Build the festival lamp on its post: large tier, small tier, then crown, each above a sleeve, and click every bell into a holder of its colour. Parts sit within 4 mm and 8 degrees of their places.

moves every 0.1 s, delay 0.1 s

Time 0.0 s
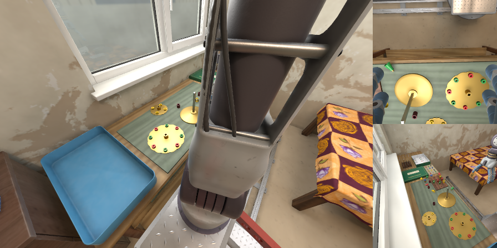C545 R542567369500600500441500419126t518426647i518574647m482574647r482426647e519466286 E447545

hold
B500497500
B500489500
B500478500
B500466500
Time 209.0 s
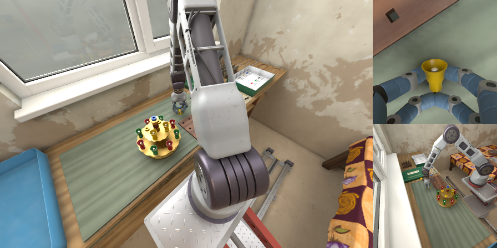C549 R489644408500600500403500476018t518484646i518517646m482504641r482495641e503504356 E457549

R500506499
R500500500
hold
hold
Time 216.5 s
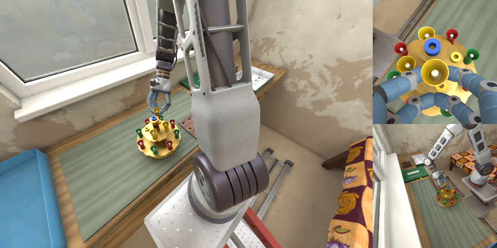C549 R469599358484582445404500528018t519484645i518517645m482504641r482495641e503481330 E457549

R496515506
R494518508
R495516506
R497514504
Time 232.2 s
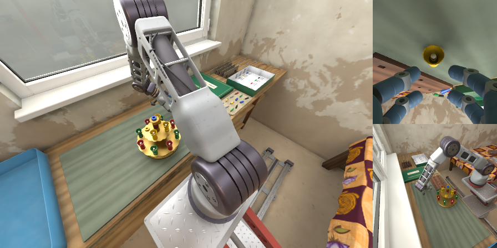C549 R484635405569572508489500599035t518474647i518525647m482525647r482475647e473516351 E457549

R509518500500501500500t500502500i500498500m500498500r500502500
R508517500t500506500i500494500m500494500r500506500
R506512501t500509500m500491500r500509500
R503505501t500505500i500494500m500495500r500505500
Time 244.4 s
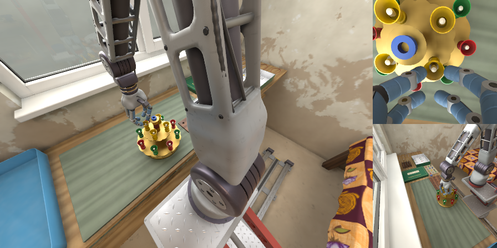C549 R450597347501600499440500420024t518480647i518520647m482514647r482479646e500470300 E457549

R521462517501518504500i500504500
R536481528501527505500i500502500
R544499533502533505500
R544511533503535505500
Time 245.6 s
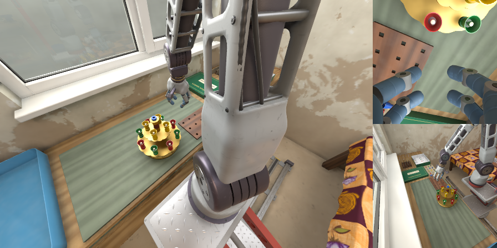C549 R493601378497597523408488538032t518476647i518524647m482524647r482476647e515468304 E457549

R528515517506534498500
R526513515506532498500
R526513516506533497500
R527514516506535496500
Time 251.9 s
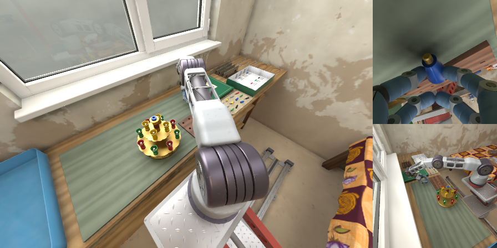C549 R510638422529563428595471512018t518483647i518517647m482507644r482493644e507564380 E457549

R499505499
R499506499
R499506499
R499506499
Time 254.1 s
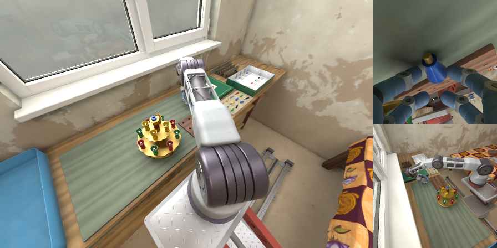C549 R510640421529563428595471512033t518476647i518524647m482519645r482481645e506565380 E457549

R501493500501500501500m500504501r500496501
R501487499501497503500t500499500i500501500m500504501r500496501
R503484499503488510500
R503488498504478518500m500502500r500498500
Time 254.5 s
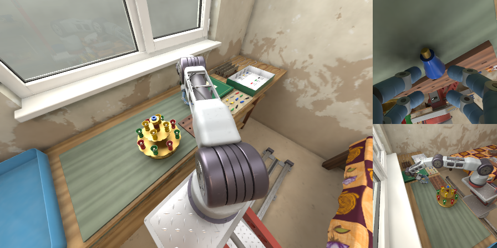C549 R510637421529565429595474515033t518475647i518524647m482524647r482476647e506556379 E457549

R505488498506471523500i500501500
R505491498506468523500
R506490499506466522500
R505492500506466521500
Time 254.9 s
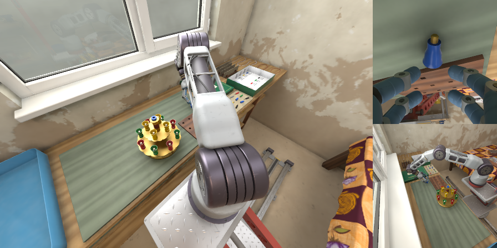C549 R512633421532579447585500552035t518475647i518525647m482525647r482475647e507532373 E457549

R505493500507466519500
R505494500507465517500
R504494501507465516500
R503494502507465514500
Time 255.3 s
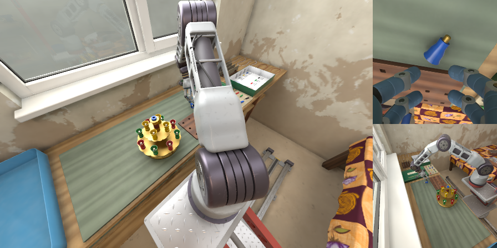C549 R514631422530591471549512587035t518475647i518525647m482525647r482475647e509515365 E457549

R503495502508464512500
R502495502509463511500
R501494502509462509500
R501494502510461507500
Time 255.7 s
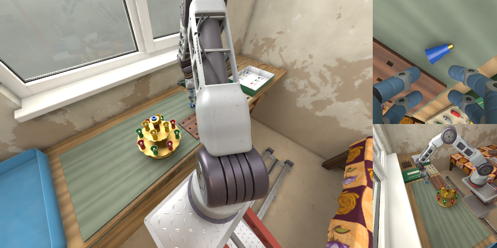C549 R515629423523597495498505600035t518475647i518525647m482525647r482475647e512502356 E457549

R500495500510461505500
R500496499511461504500
R499500499511462502500
R499503499512462500500
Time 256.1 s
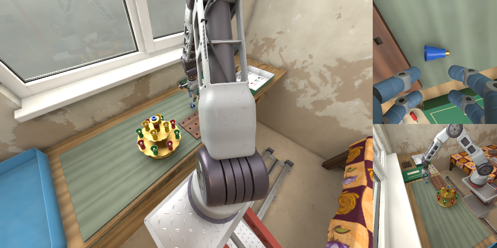C549 R515627424512597520446490583035t518475647i518525647m482525647r482475647e516494349 E457549

R498506499512463498500
R498505499513464497500
R497506498514465496500
R497506497515466495500
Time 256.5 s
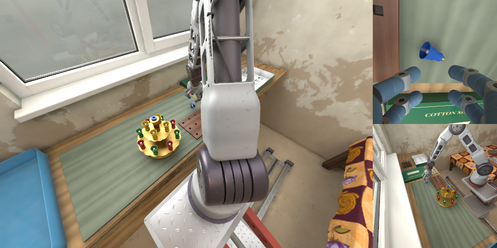C549 R514629424499592540412481543035t518475647i518525647m482525647r482475647e519492348 E457549

R497507497516467492500
R498507496518468490500
R497508495518469490500
R498508495517472491500
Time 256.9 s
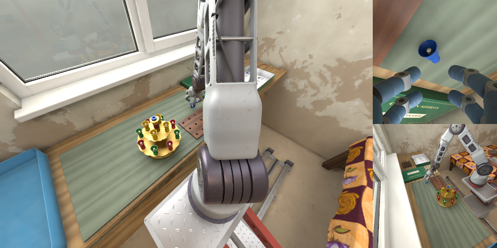C549 R512631423487581557401488494035t518475647i518525647m482525647r482475647e523494350 E457549

R498507496513478493500
R499505497510486495500
R499503499505493498500
hold
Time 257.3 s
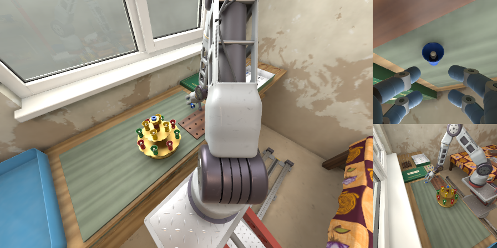C549 R512634422477573565405499468035t518475647i518525647m482525647r482475647e525498353 E457549

hold
R500500500500500500500
hold
R500501499
R501504498500501500500
R502509498500502500500
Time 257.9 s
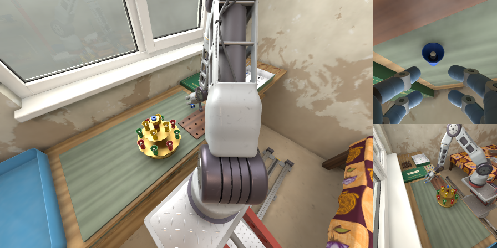C549 R511634422476572565406500466035t518475647i518525647m482525647r482475647e526498354 E457549

R501515502500502500500
R499518506500502500500t500502500i500498500m500498500r500502500
R498516508t500505500i500494500m500495500r500505500
R498511506t500508500i500491500m500491500r500508500
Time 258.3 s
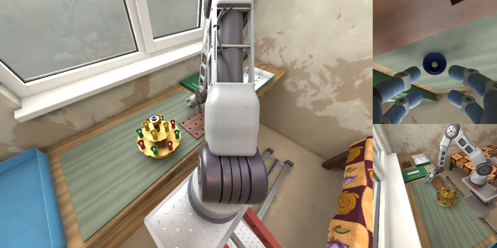C549 R512640423478572566405500469033t518475647i518525647m482525647r482475647e525504359 E457549

Rt500505500i500495500m500495500r500505500
Rt500505500i500494500m500495500r500505500
R500500500t500501500i500498499m500498500r500502500
Rt500516493i500476489m500478490r500522490
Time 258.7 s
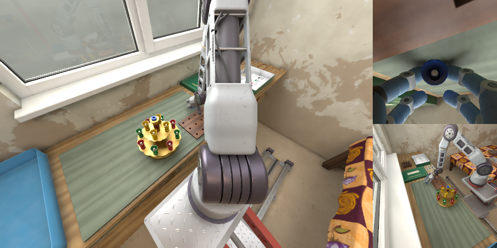C549 R511642424478572566405500469023t518481647i518520647m482518647r482482647e525505360 E457549

Rt500531483i500457473m500460474r500540475
Rt500539474i500448460m500453462r500546463
Rt500537476i500450462m500464472r500535472
Ri500449462r500535473
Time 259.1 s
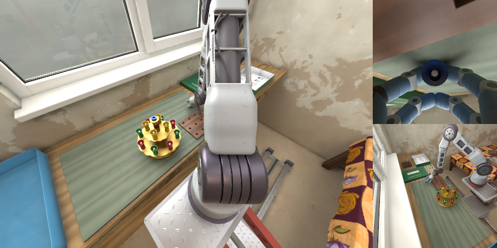C549 R511642424478572566405500469018t518484645i518518646m482504640r482495640e525505360 E457549

Rt501537477i500448460m500464472r500536472
Rt501537476i500447459m500463470r500537471
R500499500
R499492499
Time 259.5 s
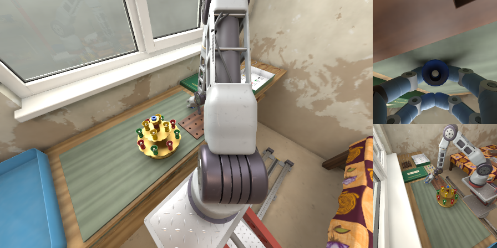C549 R511642424478572566405500469018t518484645i518518646m482504641r482495641e525505360 E457549

R497483496499501499500
R492473486495502498500
R486466476491503497500i500447458r500538469
R481462467487504497500
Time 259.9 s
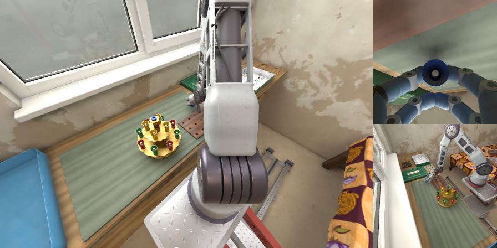C549 R510636421480574564405501470018t519484645i518518646m482504641r482495641e523499354 E457549

R477464461485505497500
R476465458483506497500
R476467458481507497500
R477468459480509498500
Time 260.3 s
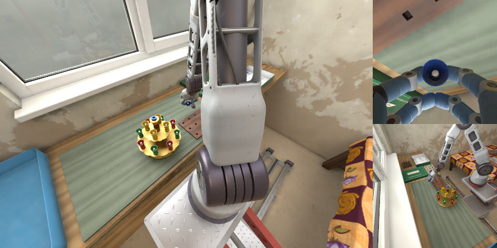C549 R501620404488587547403499478018t519484645i518518646m482504641r482495641e514479330 E457549

R476469459479510499500
R475470458477510500500
R476470459476510501500
R477471460474510501500
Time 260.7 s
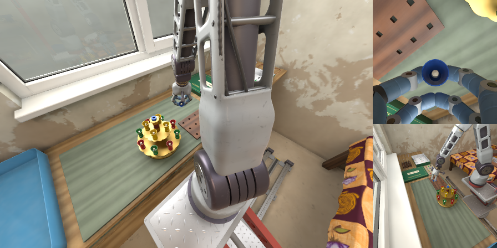C549 R492607386495598521400496492018t519484645i518518646m482504641r482495641e512472315 E457549

R478472460474509501500
R478473460473509501500
R478472459473508502500
R477473460472506501500
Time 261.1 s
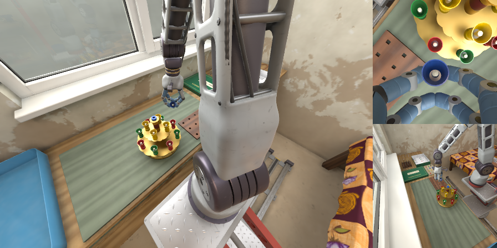C549 R483596368494599486400495507018t519484645i518518646m482504641r482495641e511471311 E457549

R477473459472504501500
R478475460474502500500
R480476463478500500500
R484482472484498500500
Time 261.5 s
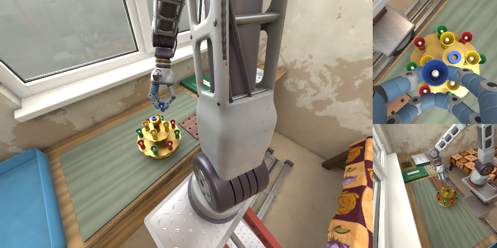C549 R474585350493588453401499513018t519484645i518518646m482504641r482495641e508472312 E457549

R489488481490498500500
R494494491495499500500
hold
hold
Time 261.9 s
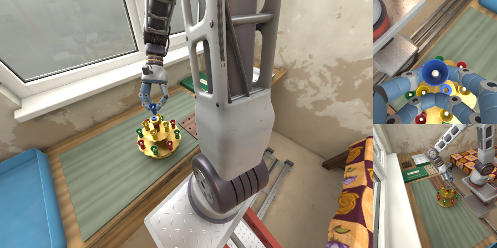C549 R470580343494582443401500510018t519484645i518518646m482504641r482495641e507472312 E457549

hold
R498505503500500501500
R496509506
R493512510
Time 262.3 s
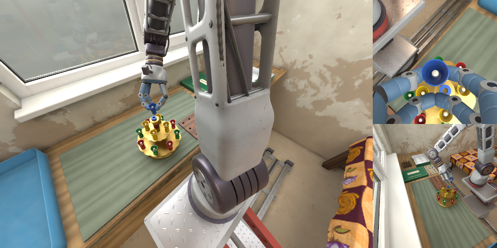C549 R469581344494581442401500510018t519484645i518518646m482504641r482495641e506473314 E457549

R492511511
R493512510
R495511507
R497511503
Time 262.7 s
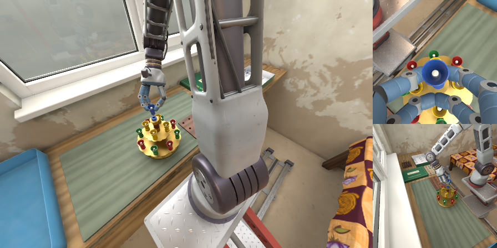C549 R467586348494581442401500510018t519484645i518518646m482504641r482495641e503476319 E457549

R499510501
R500510500
R500509500i501447458
R500506500i501447458
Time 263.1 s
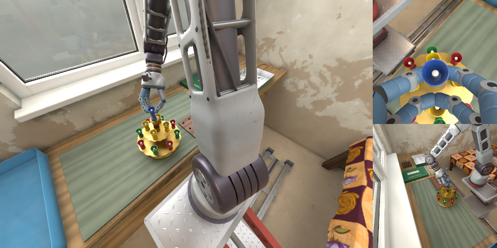C549 R466590349494581442401500510018t519484645i518518646m482504641r482495641e502477321 E457549

R500503500i501447458
Ri501447458
Ri501447458
R500500500i502447458
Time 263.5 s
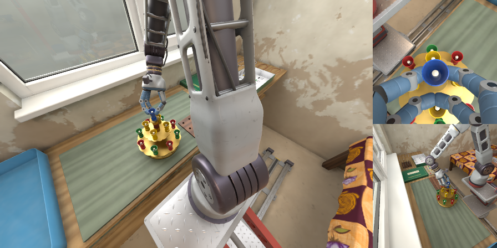C549 R466591349494582442401500511018t519484645i518518646m482504641r482495641e502477322 E457549

Ri502447458
R500501500t499537476i502447458
R500504500i502447458
R500507500i502447458
R500508500t501537476i502447458
R500510500i502447458
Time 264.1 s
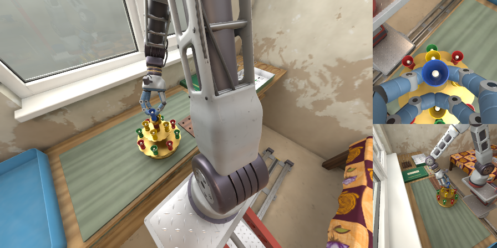C549 R466592349493581442401499510018t518485645i518518646m482504641r482495641e501478323 E457549

R500511500
R500511500
hold
hold
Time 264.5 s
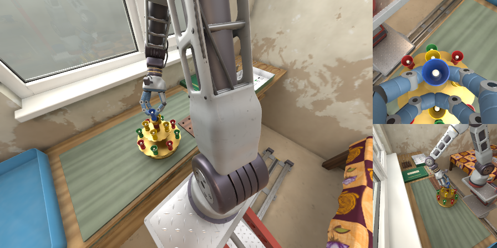C549 R466593349493581441401499510017t519485645i518518645m482504641r482495641e501478324 E457549

R500505499t499521490i500468485m500478487r500522487
R500500500t499500500i500499501m500499500r500501500
R500500499t500499500i500500501m500500501r500500501
Rm500500499r500500499
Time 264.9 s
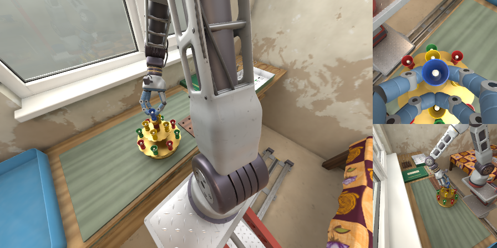C549 R466592349493581442401499510022t519482645i518520647m482506642r482493642e501478323 E457549

R500501499501500500500t500500499i500499499m500500499r500500499
Ri500500499
Rt500496500i500504499m500504500r500496500
Rt500492501i500506500m500513503r500488503
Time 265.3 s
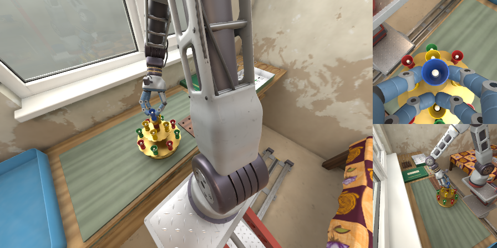C549 R466593349493582442401499510024t519481645i518521646m482507642r482492642e501478322 E457549

Rt500491502i500507500m500515504r500486504
Rt499495502i500503501m500514504r500487504
R500499501t499499500r500491502
R501496504t499502500m500505501r500495501
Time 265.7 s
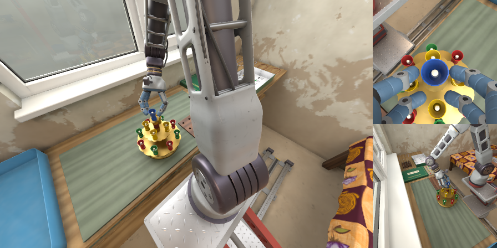C549 R466592349493582443401499510037t518473647i518527647m482523646r482478646e501478322 E457549

R501490508t500501500m500503501r500496501
R501481514
R501474519
R501469522m500501500
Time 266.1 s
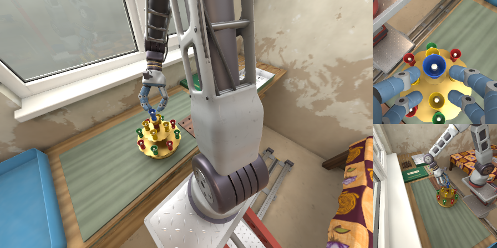C549 R466586354493582443401499510036t518474647i518526647m482525647r482474647e503477322 E457549

R500470521
R500477517
R500485511
R500493505
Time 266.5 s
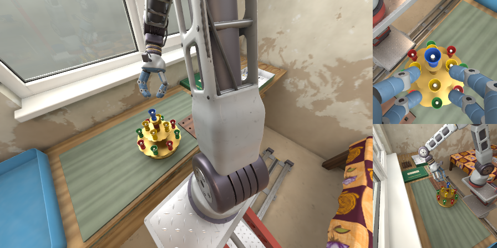C549 R466576361493582443401499511036t518474647i518526647m482526647r482474647e504477322 E457549

hold
hold
hold
R500500500
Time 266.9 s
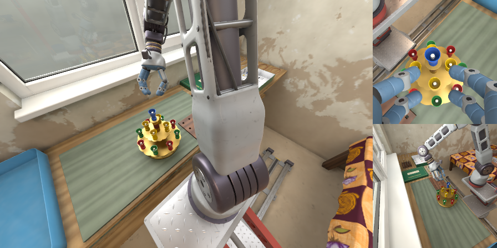C549 R466575361493582443401499510036t518474647i518526647m482526647r482474647e504477322 E457549

hold
hold
hold
hold
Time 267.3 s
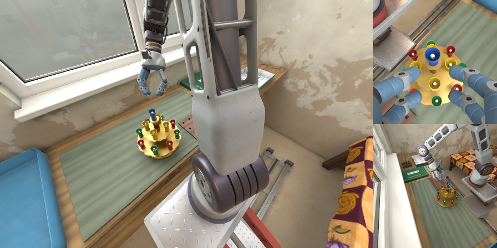C549 R466575361493582443401499510036t518474647i518526647m482526647r482474647e504477322 E457549

done
